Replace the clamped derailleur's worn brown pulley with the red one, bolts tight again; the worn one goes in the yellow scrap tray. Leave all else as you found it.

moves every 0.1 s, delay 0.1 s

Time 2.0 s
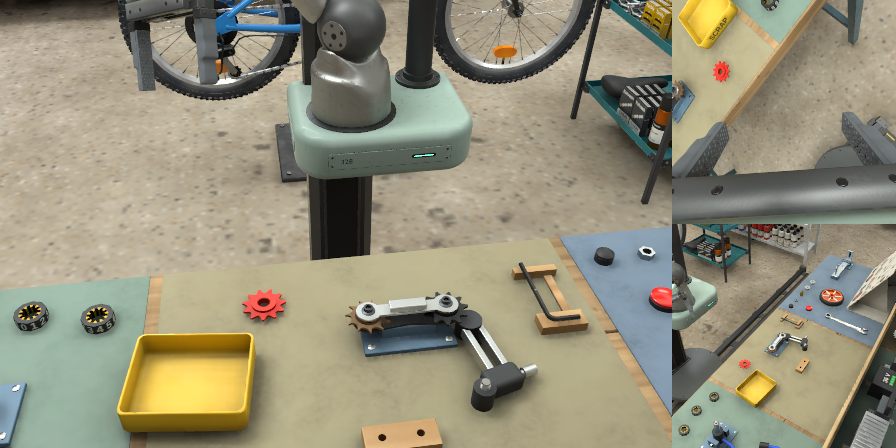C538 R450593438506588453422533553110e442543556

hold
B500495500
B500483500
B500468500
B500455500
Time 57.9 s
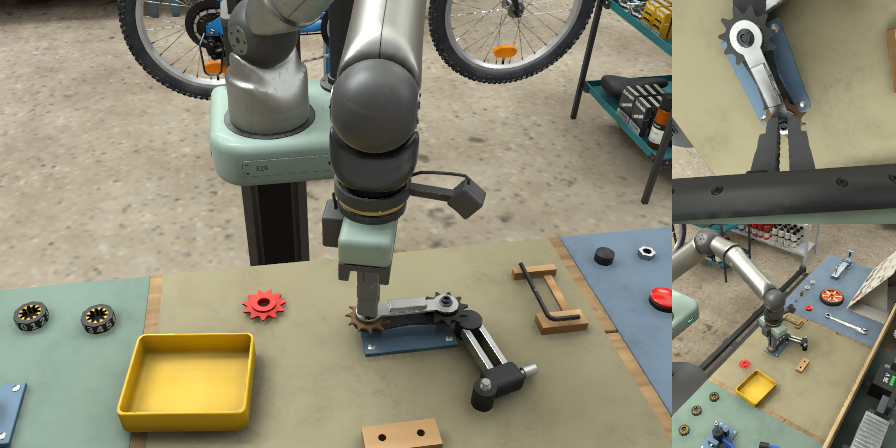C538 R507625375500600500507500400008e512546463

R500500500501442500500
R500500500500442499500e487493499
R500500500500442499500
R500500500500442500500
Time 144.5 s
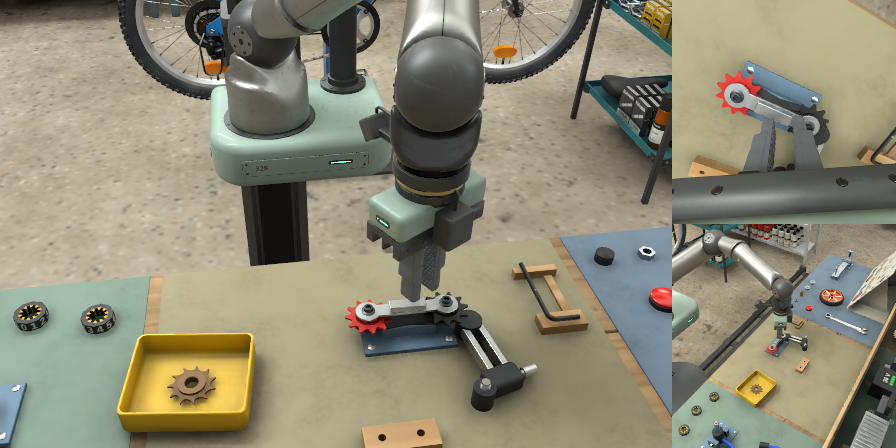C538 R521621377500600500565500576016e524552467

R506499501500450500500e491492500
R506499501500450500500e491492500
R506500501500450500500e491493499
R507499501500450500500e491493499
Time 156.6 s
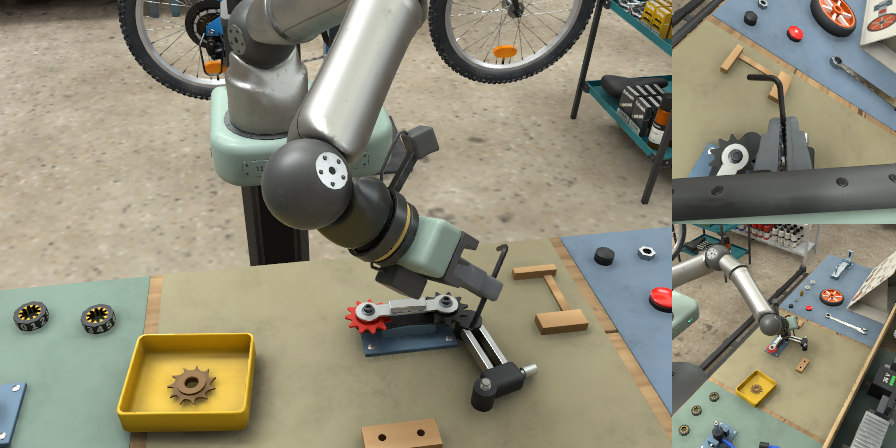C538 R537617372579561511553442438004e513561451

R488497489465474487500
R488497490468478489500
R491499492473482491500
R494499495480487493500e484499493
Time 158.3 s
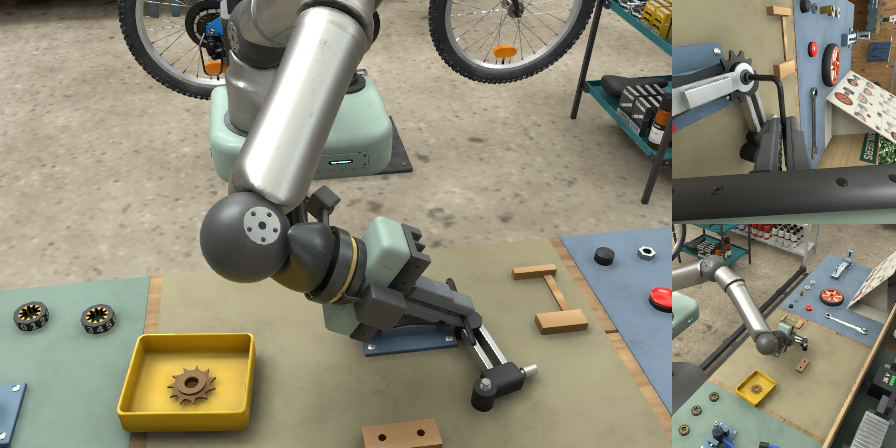C538 R531619366586549511549413506004e502562443

hold
hold
R498500500500503501500
R497500500500507501500
R495500499500511500500
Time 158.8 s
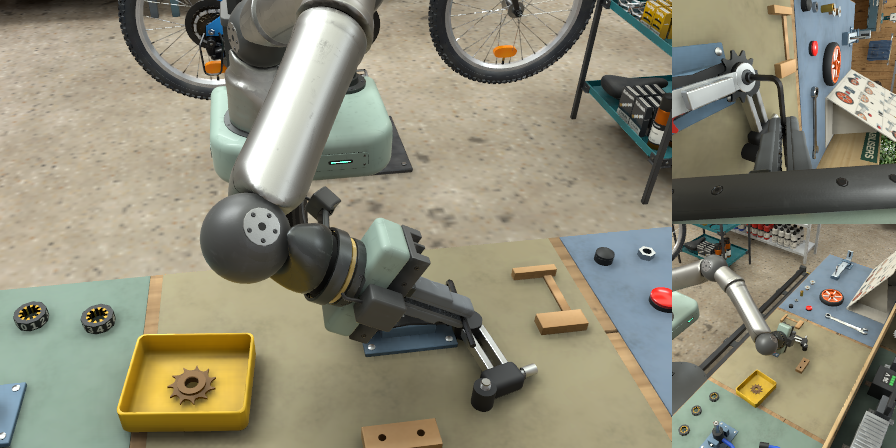C538 R530619366586550508550413504004e502560445

R493500499500514500500
R492500500500516501500
R491500500500516501500e509483518
R490500501500516500500e509485518
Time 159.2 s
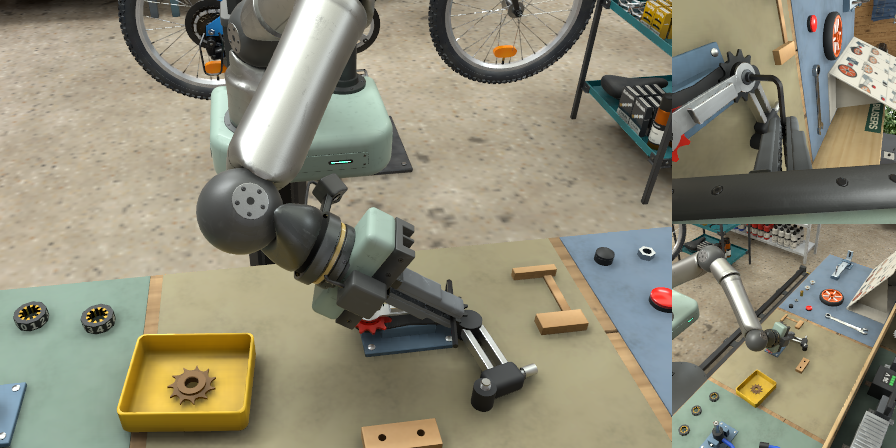C538 R528619366586550488549413494004e505553452

R490500502501517500500
R490500503501517501500
R490500503501517501500
R489500504501516500500
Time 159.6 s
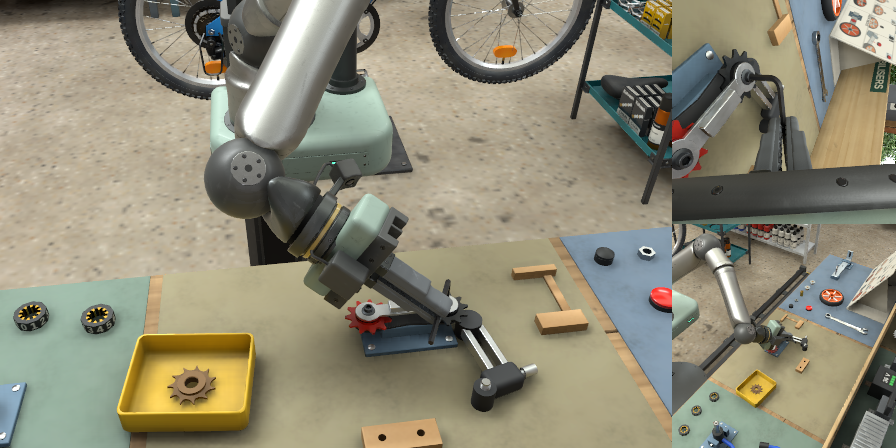C538 R525619366580549466546413482004e508545461

R489500505501515500500
R491500505501512501500e506490516
R492500505501509501500
hold
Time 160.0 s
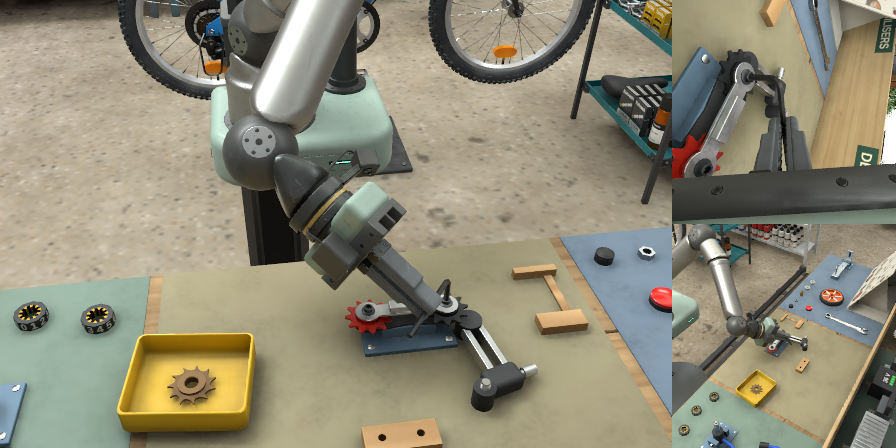C538 R523619367571549450541413473004e511541467

hold
hold
R500500500501493500500
R504500498500487500500
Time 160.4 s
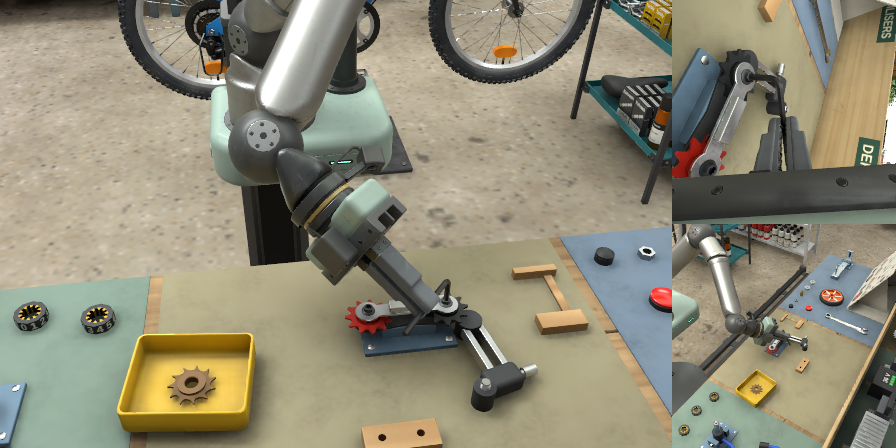C538 R522619367571549449541413472004e510542466

R504500498499490500500
R502499499
R501497500
R501495500
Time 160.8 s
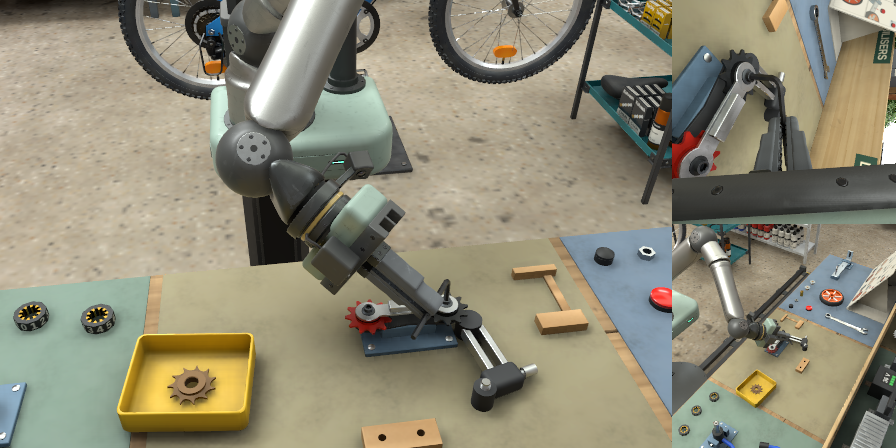C538 R523619367576549457544413477004e509543464

R500494500500500500500
R500494499
R500496500
hold
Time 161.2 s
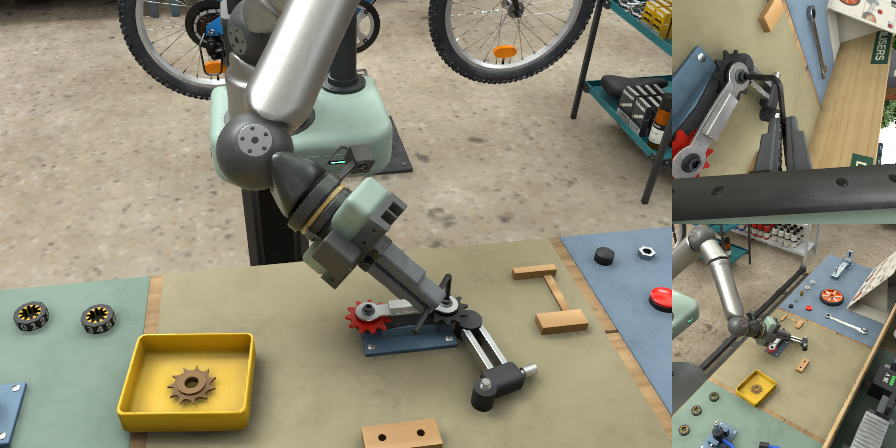C538 R524616367576549457544413478004e509542465

R500500500
hold
R499500500
R495499499500498500500
R489498498500496500500
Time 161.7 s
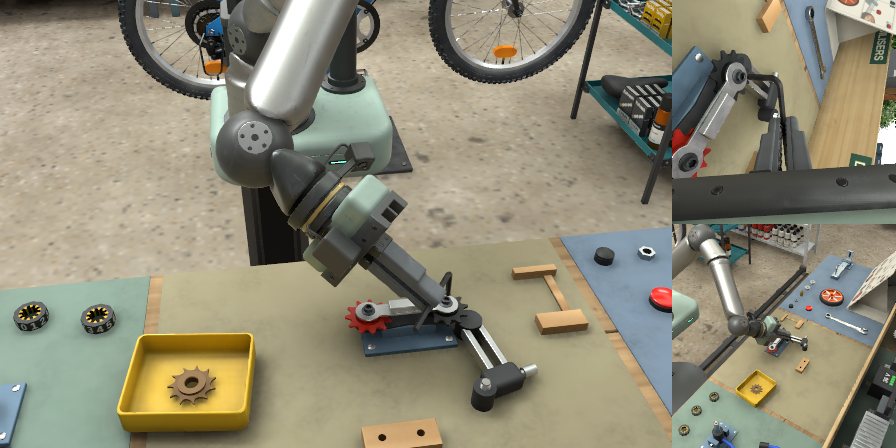C538 R523616367576549458544413478004e508542464

R481497496501493501500e492508486
R475497495501491501500
R471499494500490500500
R471501494500490499500
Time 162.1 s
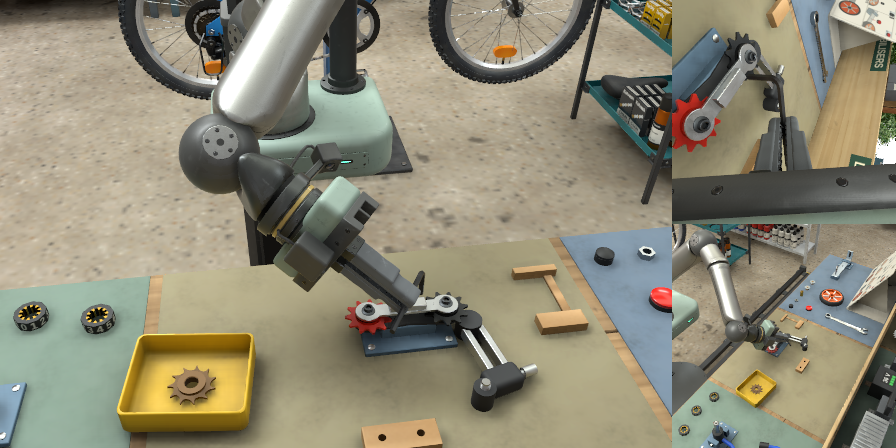C538 R514615365580550467547414482004e502546456

R478502496500492500500
R486502498500495500500
R494501499
hold
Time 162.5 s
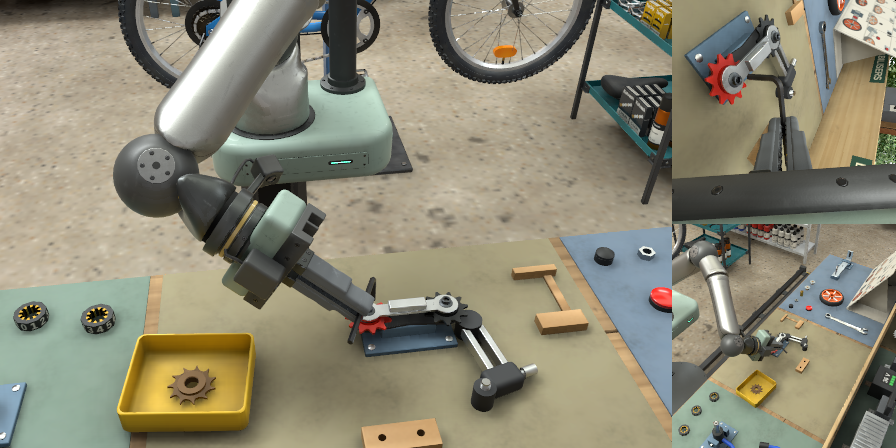C538 R506616364583550476548413487004e497550450

hold
hold
hold
R499502500500501500500
R499504500500502500500
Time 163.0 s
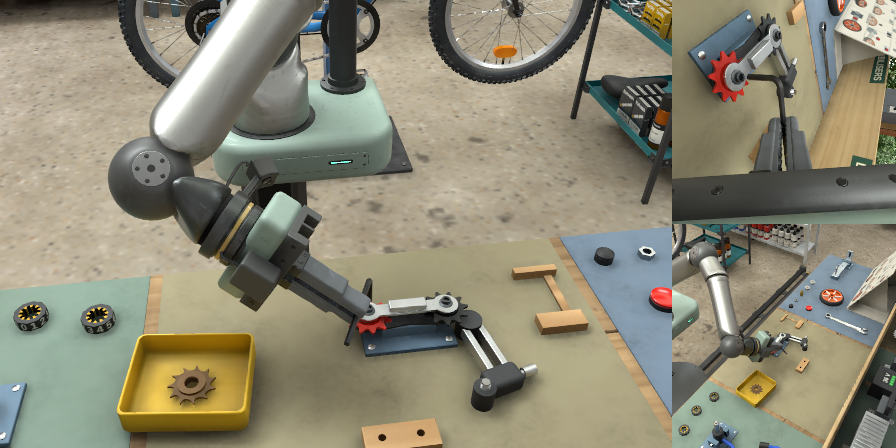C538 R505616363583550475548413487004e497550450

R499505500500502501500
R499506500e505503500
R499505500500501500500
R501504500
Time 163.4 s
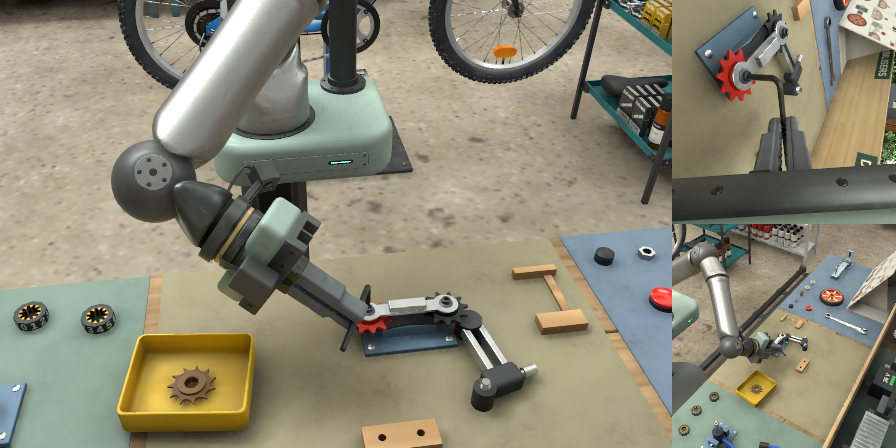C538 R505618363582550473548414485004e498551450

R500502500
hold
hold
R499500500500503500500
R497500501500506501500
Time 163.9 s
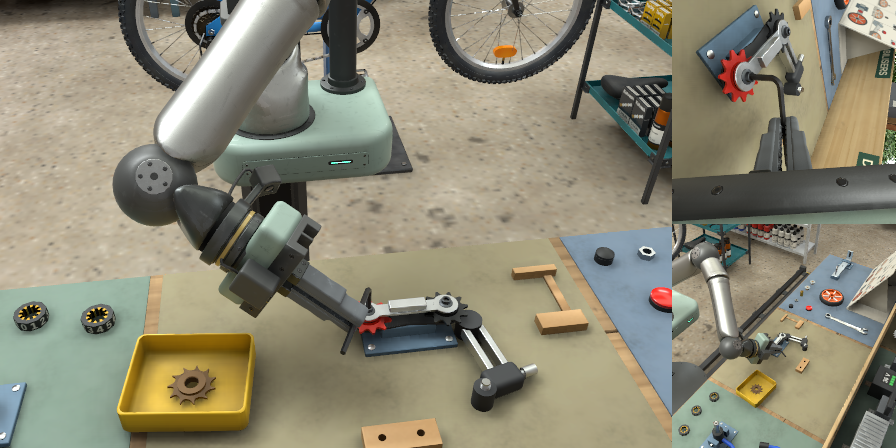C538 R505619363582550472548414485004e498550450

R496500501500511501500
R495500502500514500500
R494500502500516500500
R494500503500516500500e511488518
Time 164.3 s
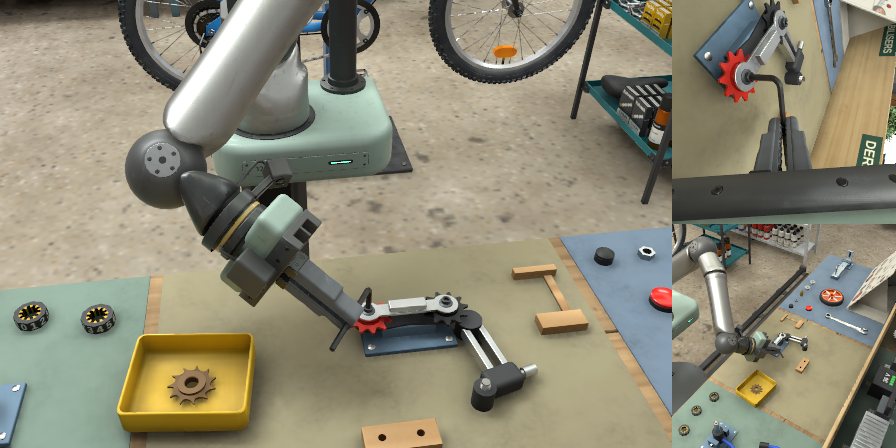C538 R503619364575550458545414477004e501545457

R493500504500516500500
R493500504501516500500
R493500505501517500500
R493500506501517500500
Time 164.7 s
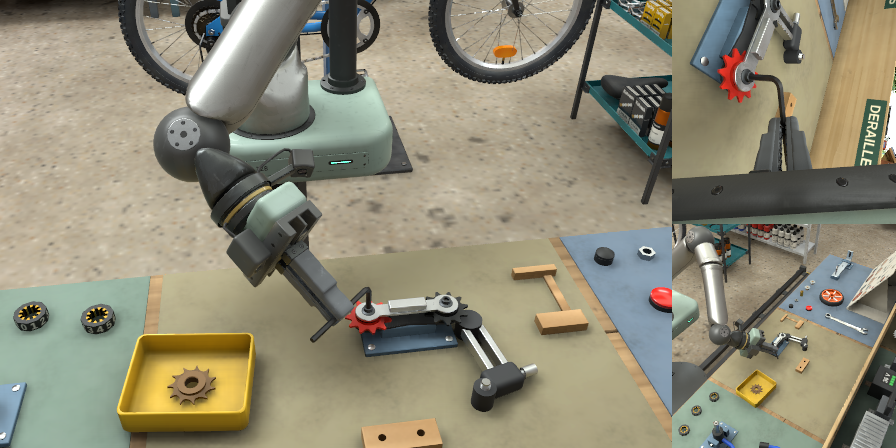C538 R500619365562550440538414467004e505540466

R494500507501516500500
R494500507501516500500e510491521
R494500508501516500500e511492521
R494500509501516499500e509492521
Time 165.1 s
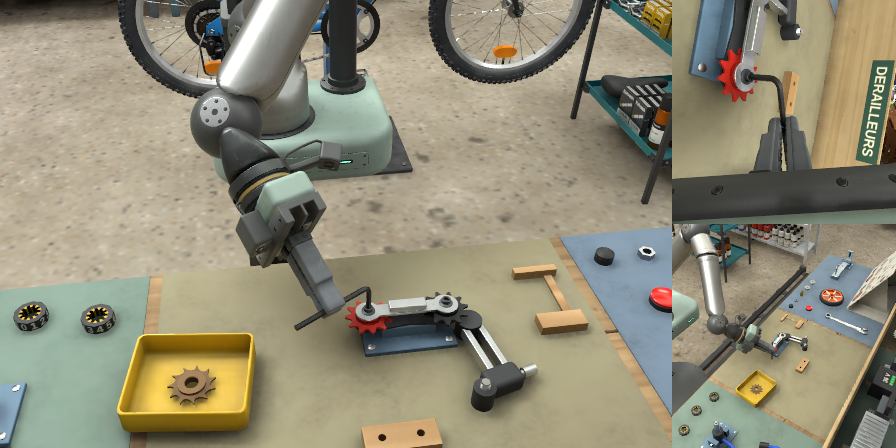C538 R498619367545550426528413459004e510536475

R494500510501516499500
R495500510502516499500
R495500511502516499500
R496500511501515500500
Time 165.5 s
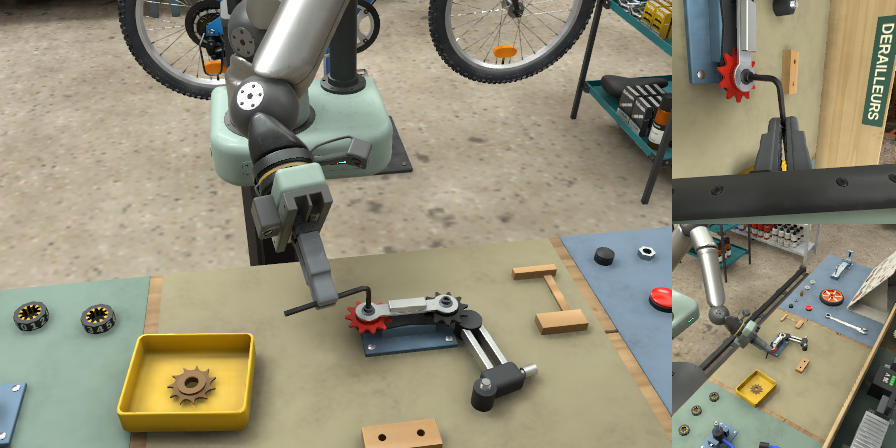C538 R496619370525550417517413453004e515534483

R497500511501512500500
R498500509501508499500
R498500508501504499500
hold
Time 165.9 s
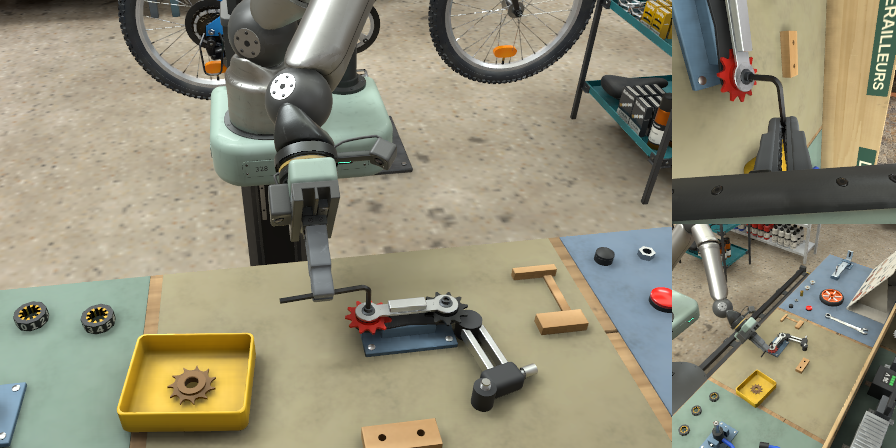C538 R496619372512549414509413451004e520536488

hold
R500500500501493500500
R502500496500487500500
R502500495500490500500
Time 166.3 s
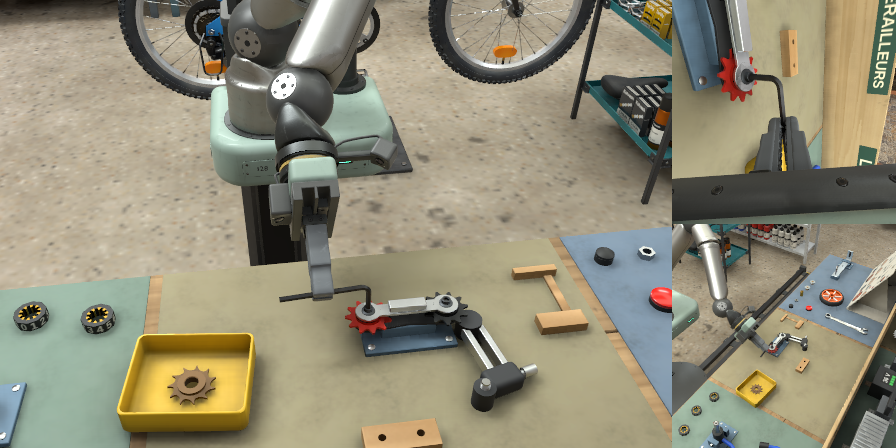C538 R496619371517550415511413452004e517534485

R501499498
R501497499
R500495499
R500493499
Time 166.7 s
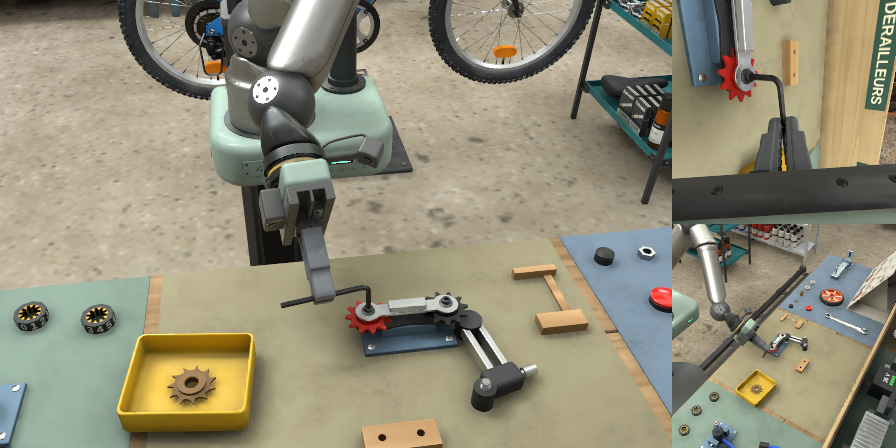C538 R496618371522550416515413452004e515534484

R500494500
R500496500
hold
hold
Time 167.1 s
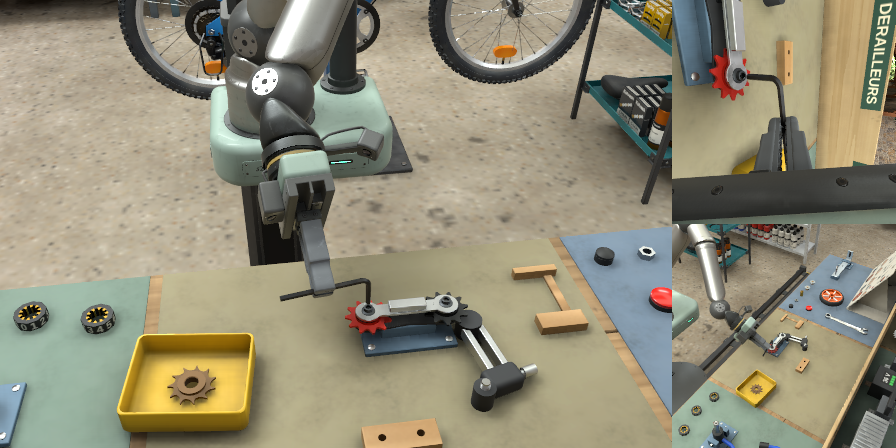C538 R496616370522550416515413452004e514532485

hold
R505501501503501497500
R511502503507503493500
R518504506513506487500
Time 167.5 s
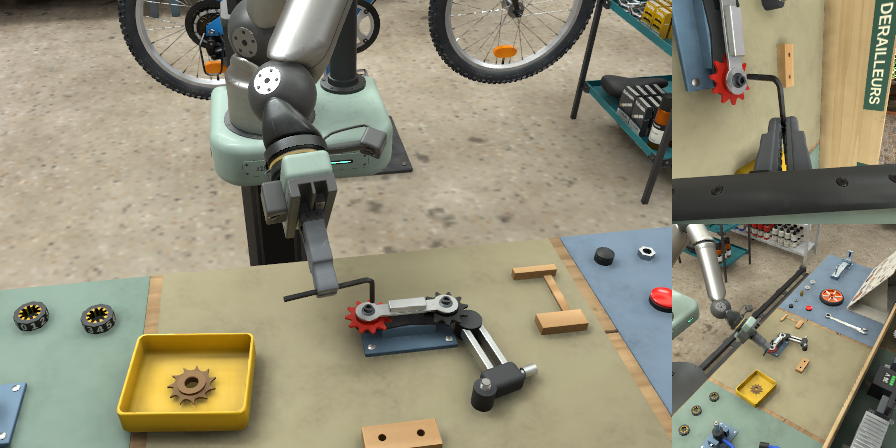C538 R498616371523553418509415448004e511531486

R524505508518508482500
R524504508519509483500
R523503507518509485500
R523503507517510485500
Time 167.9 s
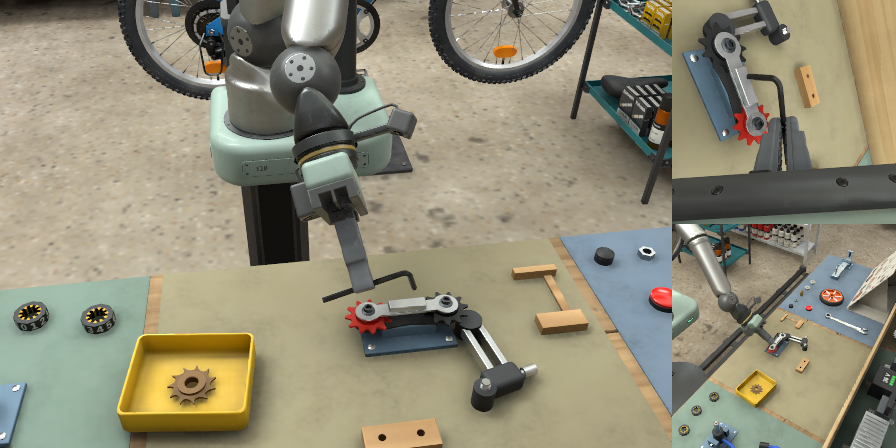C538 R509618374528567431481433428004e498524486

R523504507517511485500
R523505507518511486500e516507498
R523506508519511487500e529512498
R527507510522514486500e530515497
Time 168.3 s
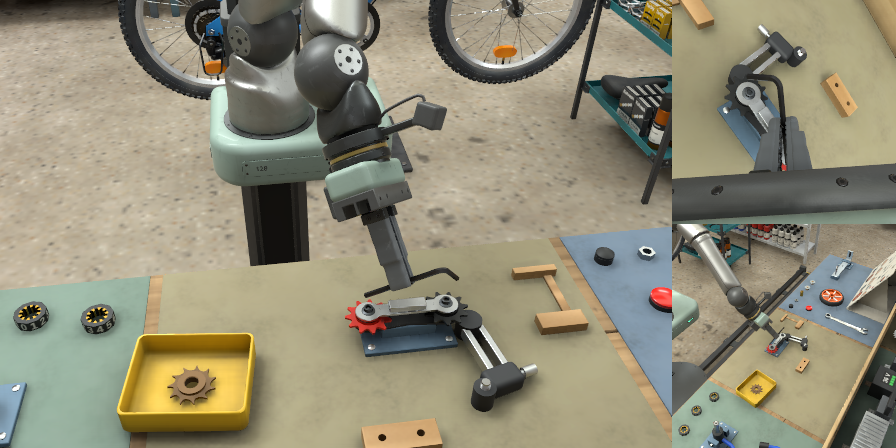C538 R519620377533577446457461418004e503527486

R532508511527518484500e528517492
R536509511531521484500e526520487
R537509511532522485500e523521484
R537509512532522487500e520523482
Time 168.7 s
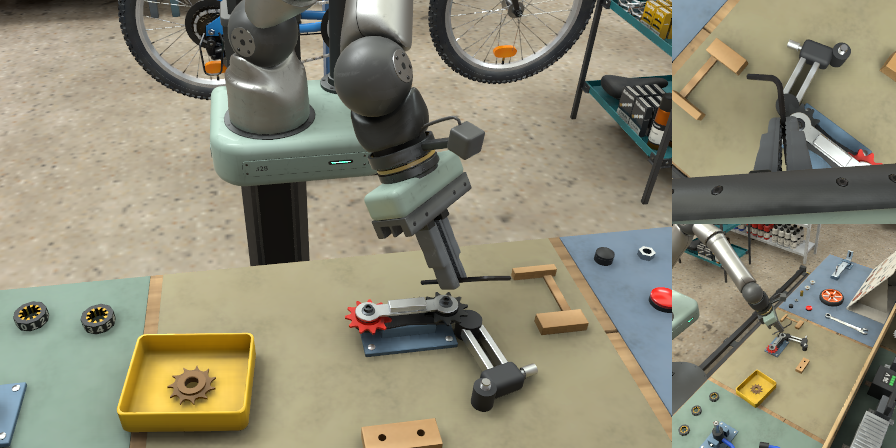C538 R535624382540587472430510429004e514535481

R537509512533523489500
R536510511532522492500
R533510510530520494500
R526510508524516496500
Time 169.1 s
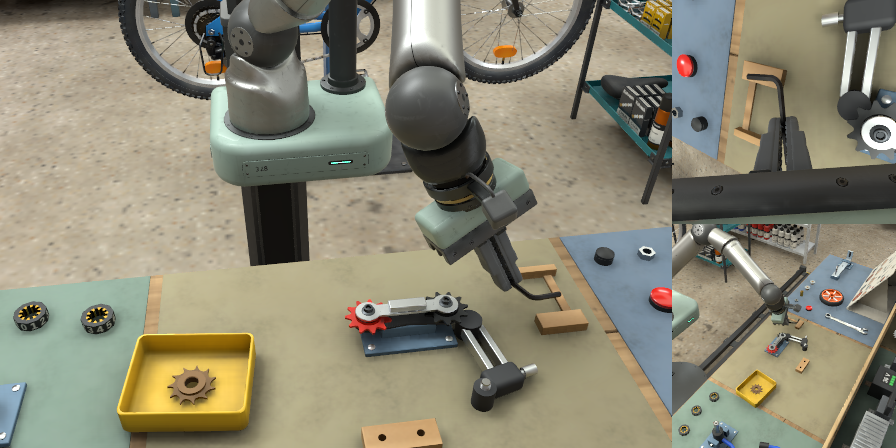C538 R550628387546589501416545469004e521546472

R519509506517511498500
R511509504510507499500
R505508501504503499500
R501506500501501499500
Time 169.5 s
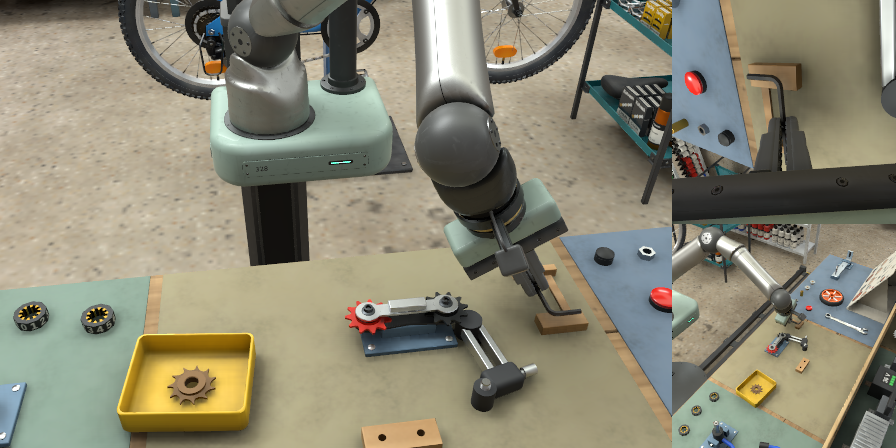C538 R556632389549586511414550488004e523551467

R500504500
R500502500
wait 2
R500500500500500500510
R500500500500500500508
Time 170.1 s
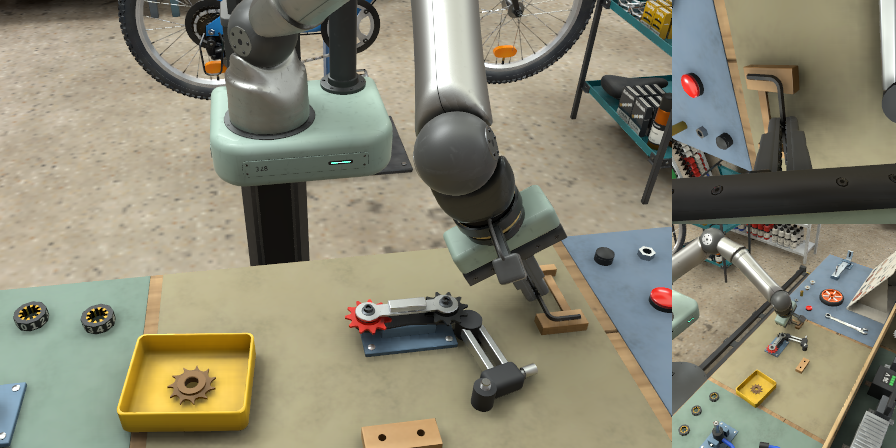C538 R556633389549586511415551488004e523551467

hold
hold
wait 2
R498498500
R497495499
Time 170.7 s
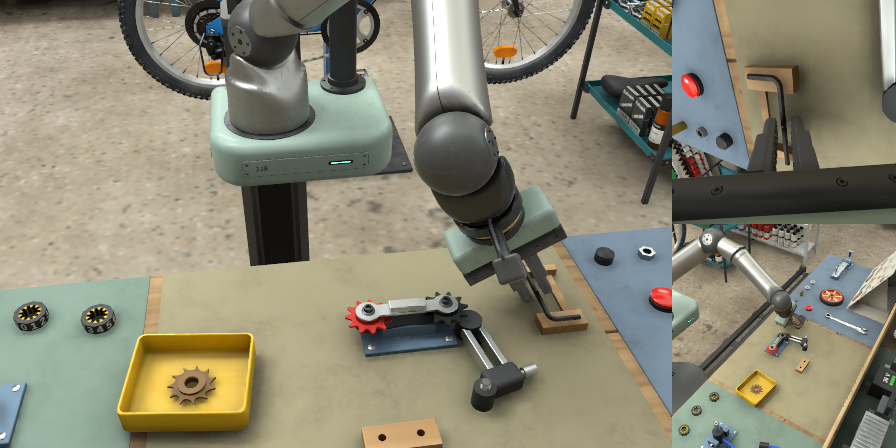C538 R556633389549586511415551488012e522551467

R495491499
R494489499499499500500
R496490500496497498500
R499492500492494496500e498492507
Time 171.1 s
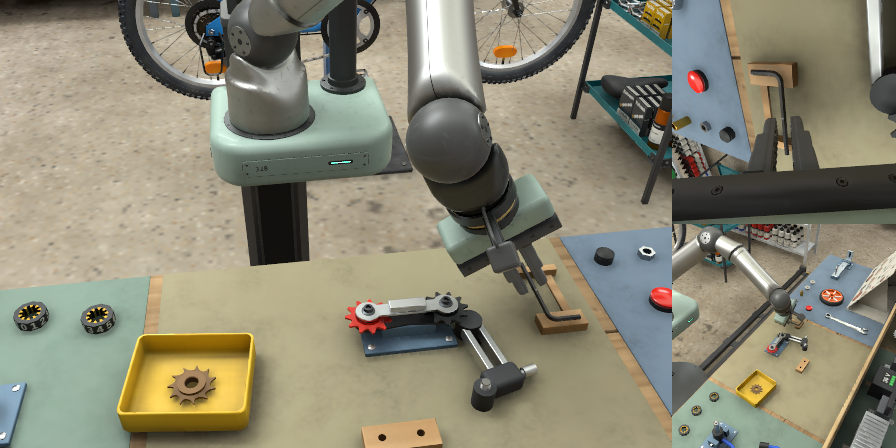C538 R553629389550586510416551485012e521548468

R500488502485488492500e494485511
R500483504478483489540e486477515
R499477505472480488540e480472519
R499475505467478488540e477472520
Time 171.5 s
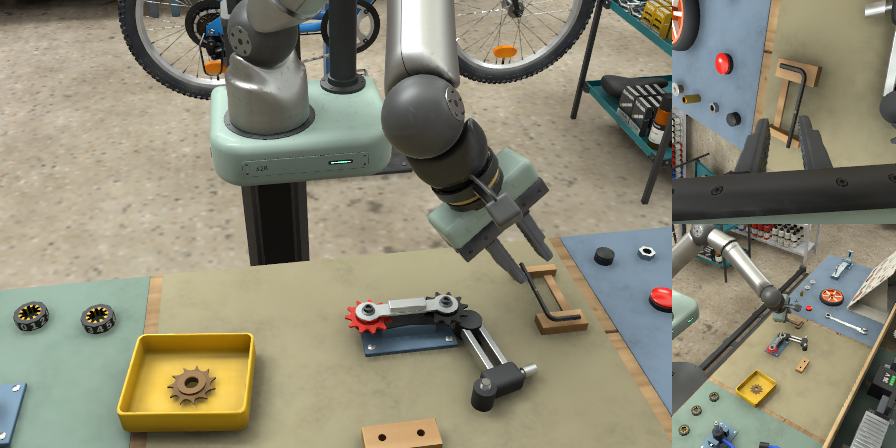C538 R553622390562578497431552449052e515539475

R499474505463478489538e476474520
R499474505462479490500e476477518
R500476505465482492500e480482514
R499481503470487494500
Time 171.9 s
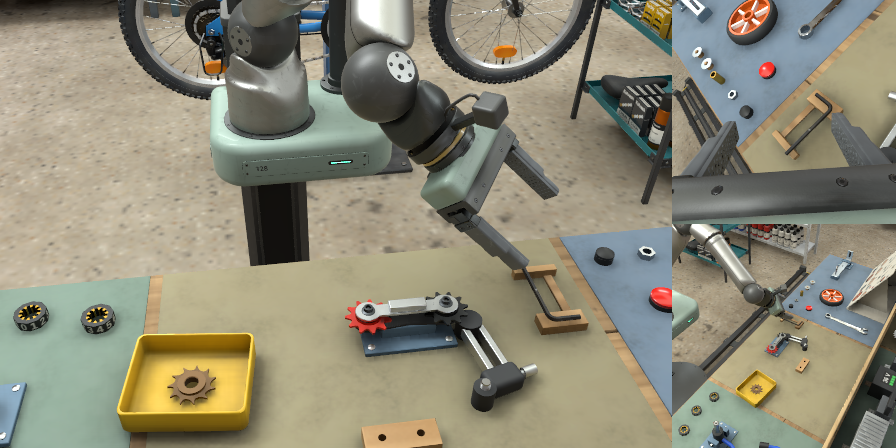C538 R553610392577561479460521411090e505529483

R500487503478491496500
R499491502486494498500
R500495500
R500499500498499500500
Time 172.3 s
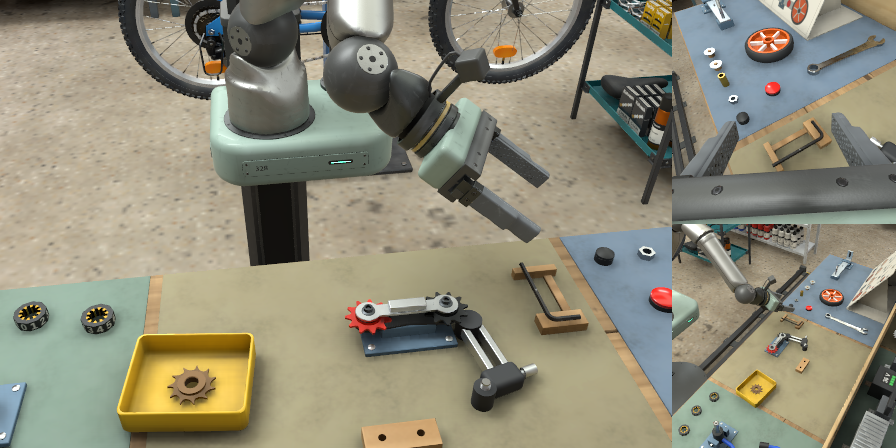C538 R553606393581552474469500405090e502526485

hold
hold
hold
hold
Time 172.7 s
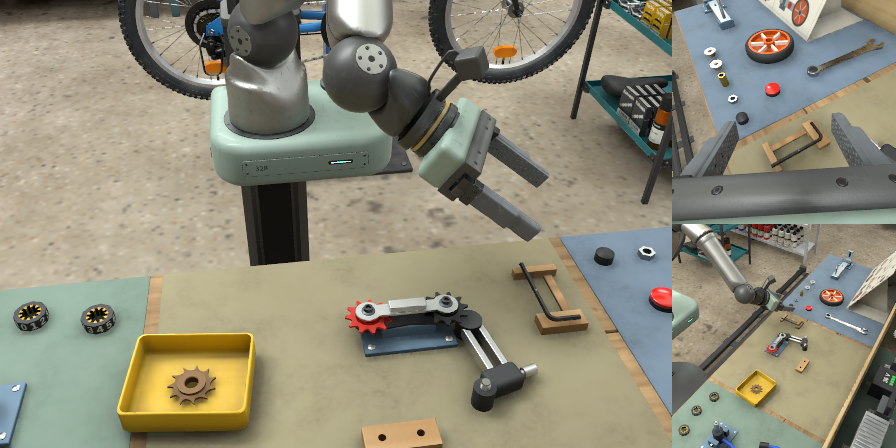C538 R553606393581552474469500405090e502526485

hold
hold
hold
hold
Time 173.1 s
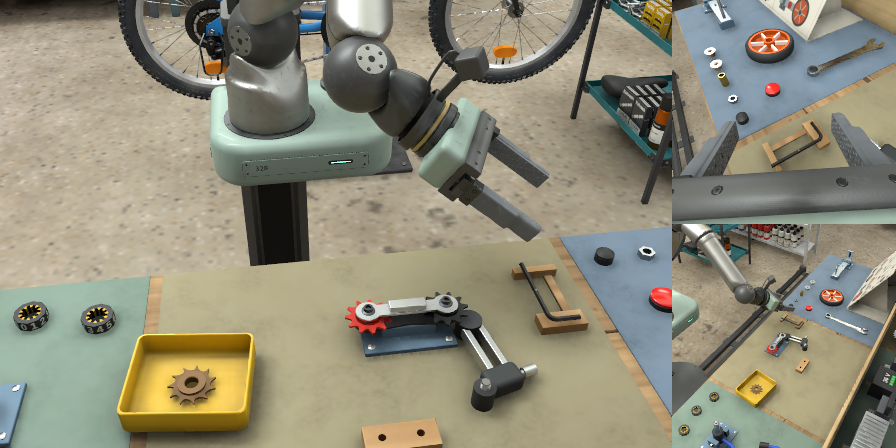C538 R553606393581552474469500405090e502526485

hold
hold
hold
hold
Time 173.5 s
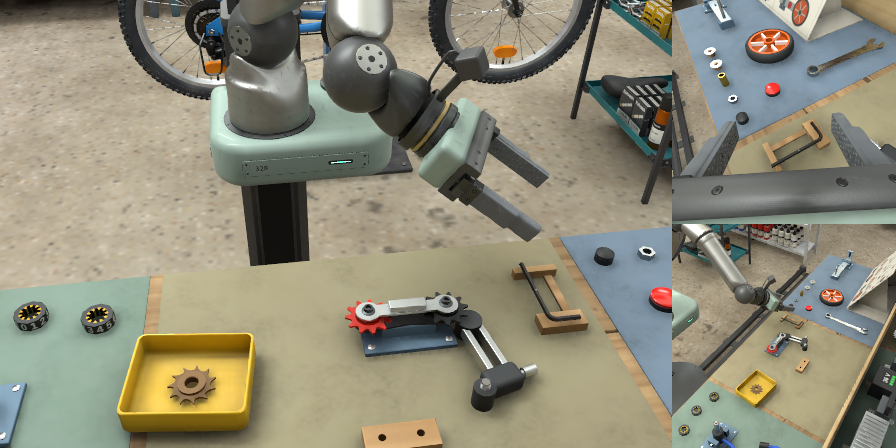C538 R553606393581552474469500405090e502526485

done
